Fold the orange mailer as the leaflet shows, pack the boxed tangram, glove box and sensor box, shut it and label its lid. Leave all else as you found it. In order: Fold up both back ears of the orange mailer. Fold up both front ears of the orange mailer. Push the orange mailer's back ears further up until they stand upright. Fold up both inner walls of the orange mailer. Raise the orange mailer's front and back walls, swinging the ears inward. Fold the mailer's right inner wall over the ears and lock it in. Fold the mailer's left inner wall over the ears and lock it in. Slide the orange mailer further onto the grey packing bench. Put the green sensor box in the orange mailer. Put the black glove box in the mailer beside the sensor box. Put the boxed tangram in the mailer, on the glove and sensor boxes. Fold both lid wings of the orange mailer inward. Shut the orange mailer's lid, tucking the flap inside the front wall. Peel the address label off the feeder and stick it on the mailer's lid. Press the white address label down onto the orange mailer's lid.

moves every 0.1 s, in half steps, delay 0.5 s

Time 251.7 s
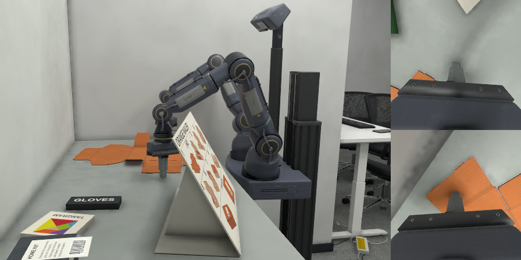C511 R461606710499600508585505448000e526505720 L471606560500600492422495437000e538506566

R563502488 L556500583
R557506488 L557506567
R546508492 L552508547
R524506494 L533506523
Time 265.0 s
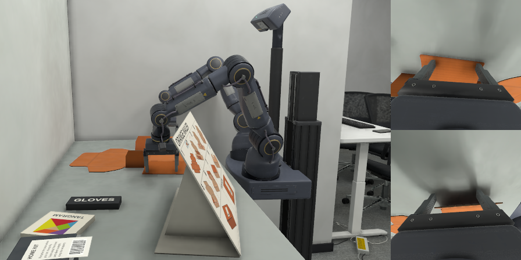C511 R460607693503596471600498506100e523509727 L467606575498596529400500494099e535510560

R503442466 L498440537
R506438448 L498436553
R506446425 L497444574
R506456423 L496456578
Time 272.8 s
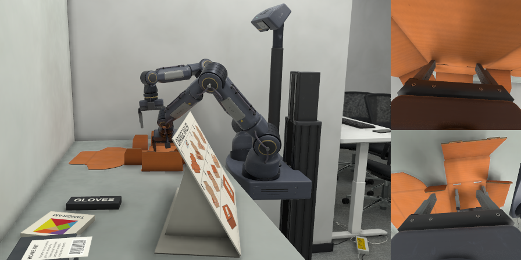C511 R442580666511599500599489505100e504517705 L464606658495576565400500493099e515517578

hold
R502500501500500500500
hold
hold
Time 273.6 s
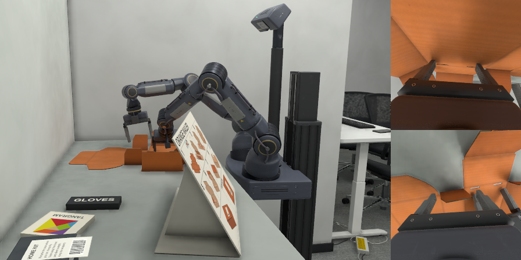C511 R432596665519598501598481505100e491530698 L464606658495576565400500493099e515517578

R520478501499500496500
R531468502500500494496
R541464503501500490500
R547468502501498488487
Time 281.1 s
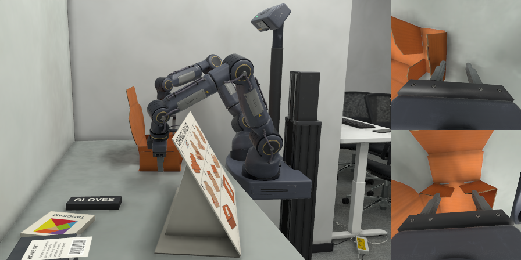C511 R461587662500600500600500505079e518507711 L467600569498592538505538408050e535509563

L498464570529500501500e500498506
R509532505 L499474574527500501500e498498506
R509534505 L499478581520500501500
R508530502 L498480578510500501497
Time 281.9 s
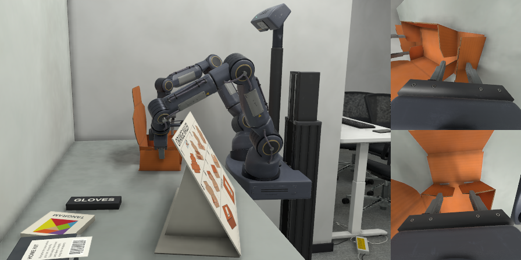C511 R461589662499600500600501505060e519507711 L466590593497576565504565424050e537508564

L501522521433500496500
L499528512430500498500
L498534506440498509500
L496538501453496521500
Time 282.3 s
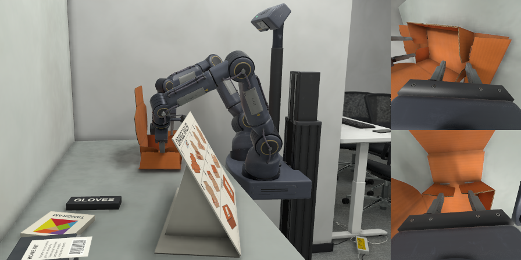C511 R461589662498600500600502505060e519507711 L465589604497584554504554416044e538505569

L492540500473496532500
L487538501488498536500
L486534498496500536500
L486528498500502531464
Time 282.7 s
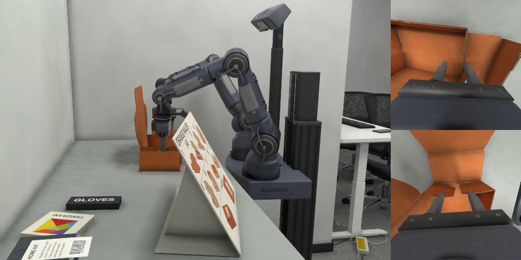C511 R461589662498600499600502505060e519507711 L465594607497599512504512401044e535502582

L492516492501502519500
L500502485500500508500
L503494480
L502494484
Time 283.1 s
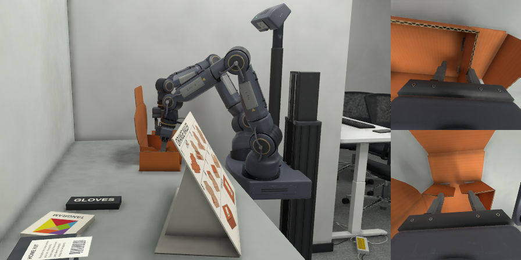C511 R461589662498600499600502505060e519507711 L463602607474597498505500400044e538500587

L501494490
L501494498
hold
L502498501500500500504
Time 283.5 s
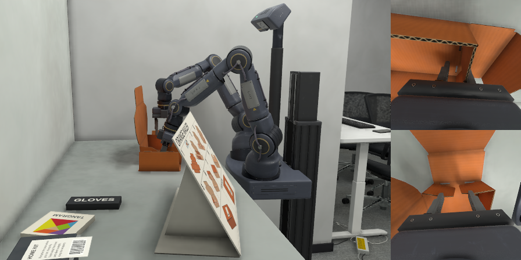C511 R461589662498600499600502505060e519507711 L462604605465594499505500400023e540500586

L502508501
L502518501
L502526501
L502524501
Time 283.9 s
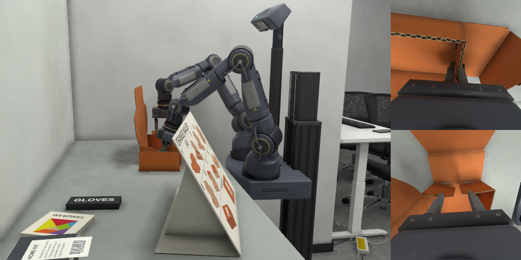C511 R461589662498600499600502505060e519507711 L462603603465594499505500400006e541500585

L500522500
L502526501
L502528499
L502530499
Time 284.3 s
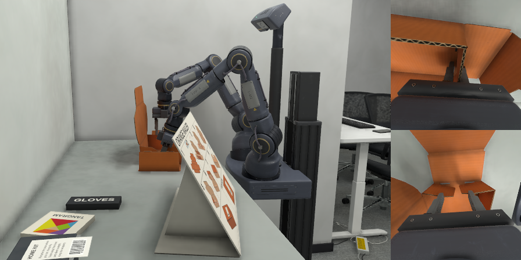C511 R461589662498600499600502505060e519507711 L462606603465594499505500400009e539500586

L502532499
L502534499
hold
R511520505502502494471
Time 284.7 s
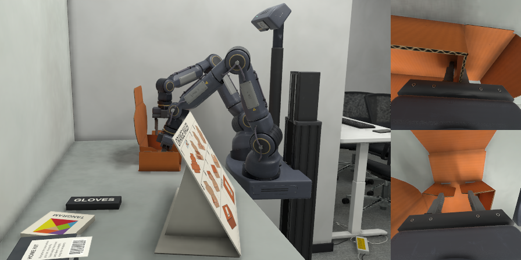C511 R461589662497600499600503505059e519506711 L461607603466594499504500400009e538501586

R514488504502504494500
R515450504502510494500 L502536499
R515422500498530493500
R513414499496552493500
R511436505494566492500
R508454508494570492500 L502532499
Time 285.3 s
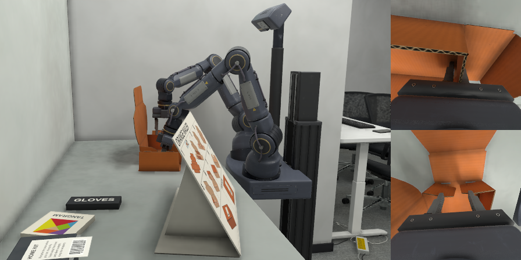C511 R462588662498600499600502504062e519506711 L461607603466594499504501400009e538501586

R505472514492568492500 L503524497
R504480518492566492500 L505514497
R504484524494566492500 L505512497
R503486526494568492500
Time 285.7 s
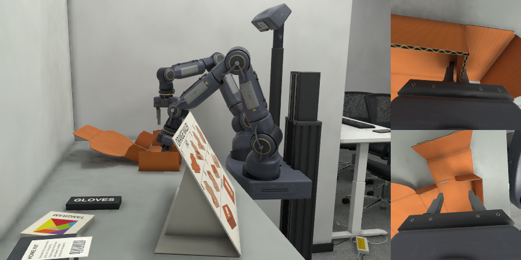C511 R465573663502600497596497473061e525504712 L461607603467594499504501400009e537501586

R503488528492570492500
R502492532492568492500
R499496541494568492500 L502512499
R498502555494564492500
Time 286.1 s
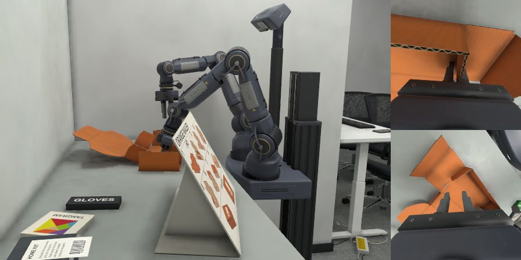C511 R465568667505599490573490432030e529502714 L461607603467594499504501400009e538501586

R490514582495550495500
R485528610499532498500
R481546623500516500500
R482562615500506500500
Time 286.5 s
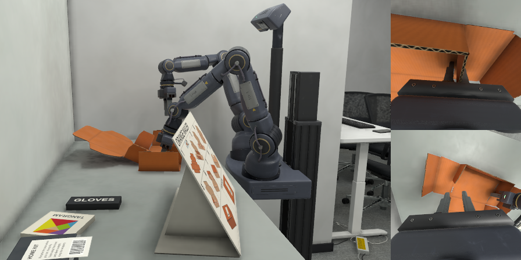C511 R465567672504599483537483409030e532501716 L461607603467594499504501400009e538501586

R487594579
R495618536498500499500
R500614506
R502590499498500501500
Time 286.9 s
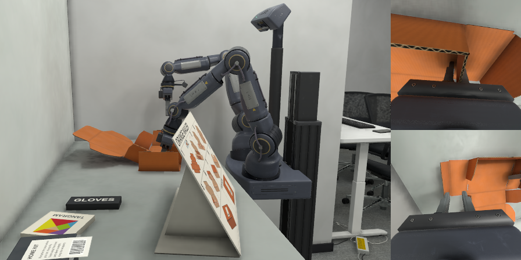C511 R462572693501598480505480402030e537501721 L461607603467594499504501400009e538501586

R503550497498500501500
hold
hold
R501498498
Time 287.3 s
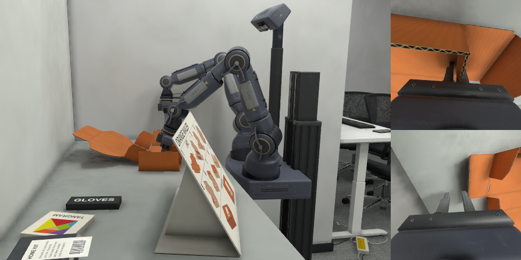C511 R460593704502598478504478402030e531504723 L461607603467594499504500400009e538501586

hold
hold
R501500498
R499500498
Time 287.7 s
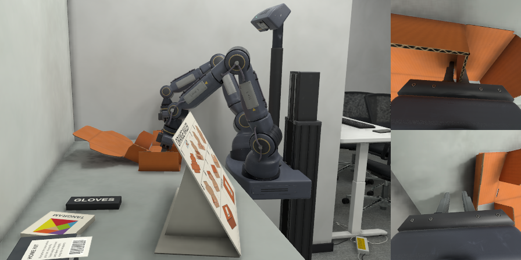C511 R460600704501597477504477403030e528505724 L461607603467594499504500400009e538501586

hold
R501498498
R502498499
hold
R504478501
R507442506502502501500
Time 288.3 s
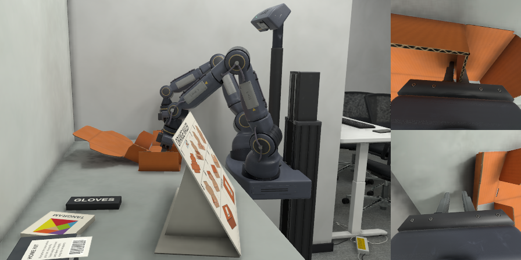C511 R460600704501597477504477403030e528505723 L461607603467594499504500400009e538501586

R508410494503496505500
R507396473499482512500
R505410443493464519540
R503444420487448525540
R501476405483440526540
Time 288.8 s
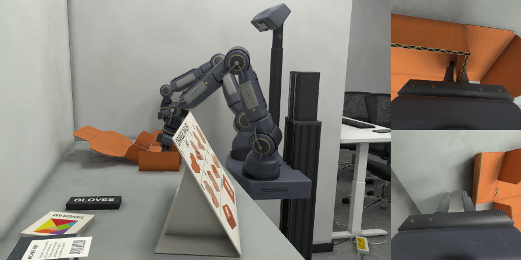C511 R461595704501597478504478403030e531504723 L461607603467594499504500400009e538501586

R500486401480438528540
R498486398480438530540
R502488401482438530539
R503490395482438530500
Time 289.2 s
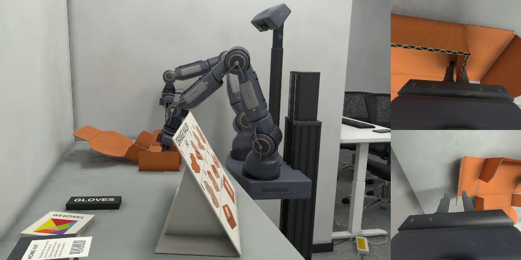C511 R461578694494596473528476407032e539501723 L461607603467594499504500400009e538501586

R502496391482436530500
R502506383482438530500
R503520374482440530500
R507536367482444528500
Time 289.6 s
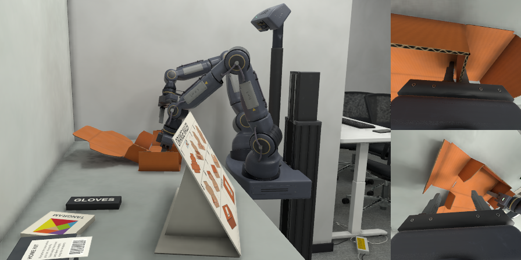C511 R461575674491590457570475433090e538501723 L461607603467594499504500400009e538501586

R506552371485448525500
R505574388489462520500 L505512497499500504540
R503598410495478511500 L505512497499500504540
R503604435498492506500 L501506498499502502540
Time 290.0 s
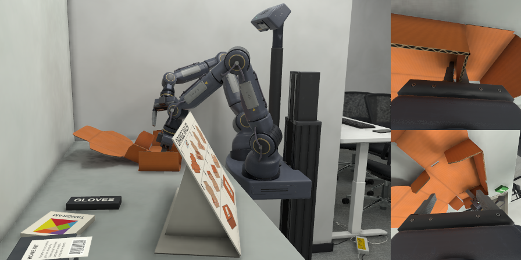C511 R461576651495582443595487472100e529504721 L461607603467594499504500400009e538501586

R502594453499498502500 L492496500499504502540
R502568468 L490474499500506500540
R503536474 L496444499501504490500
R505510474 L506414493504502478500
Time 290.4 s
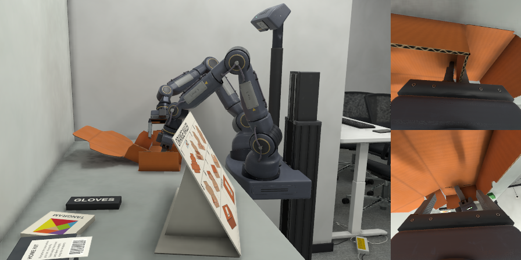C511 R462591627501577436600499501100e511512714 L461607603467594499504500400009e538501586

R506502469 L510388484511502468500
R509500465 L513380466518502465500
R512500464 L511386445523502467500
R512504470 L514412419524502473460
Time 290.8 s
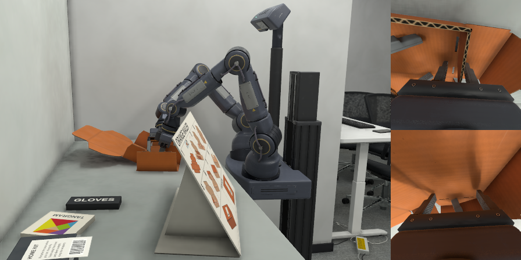C511 R462605619502577436600499502100e502519709 L460602603470595500501500400050e539501584

R508510479 L516456393514502485460
R506514487 L518502385506502493460
R506518491 L515548398502500499460
R504522493 L509588434501500498471
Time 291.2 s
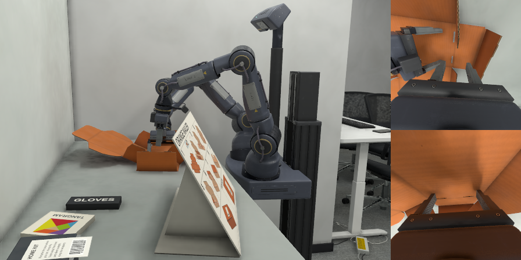C511 R463606613501577436600500502100e501519705 L462582598490599508501508400050e542500579

L505618474
L501620504
L501600513
L502568507
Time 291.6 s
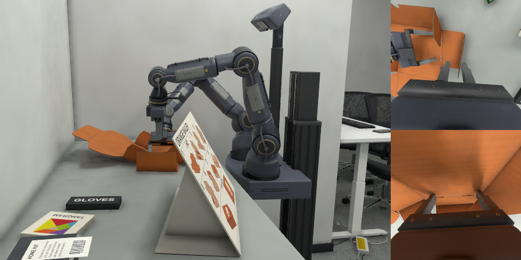C511 R464606609501577436600500501100e501519702 L465577576499598518501518402014e542502572

L501530502
hold
hold
hold
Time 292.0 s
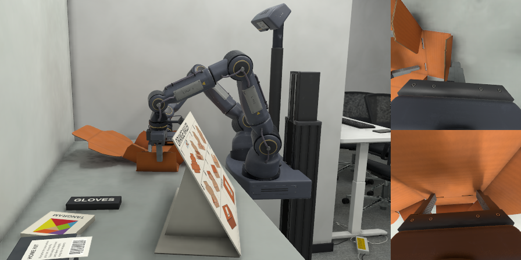C511 R464606609501576435600500501100e500519702 L465598573500598518501518402000e536505570

hold
hold
L501500498
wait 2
L502498499
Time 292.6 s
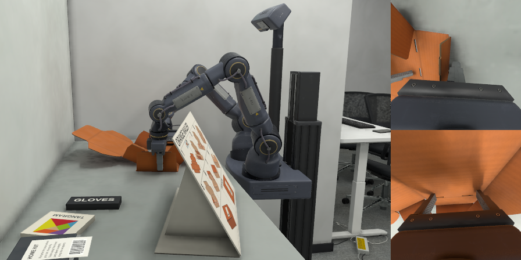C511 R464606609501576435600500501100e500520702 L465604574500598517501517402000e533507570

hold
L496506501499502502500
L484518504498506501500
L481524507
L489520511498504499500
L499512512
L503504513
L502498515
L503486513
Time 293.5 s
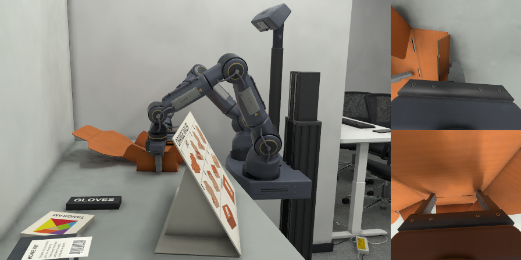C511 R464606609501576435600500501100e500520702 L463607575500599516499516401000e530509571

L502468509
L502450515504500501500
L502442525506500500500
L502436540510500501500
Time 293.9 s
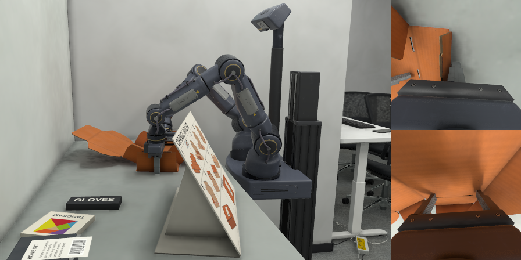C511 R464606609501576435600500501100e500520702 L463608577500599515498515401000e529509571

L503438557513500499500
L503448573513500499500
L502472548510500501500
L501504490
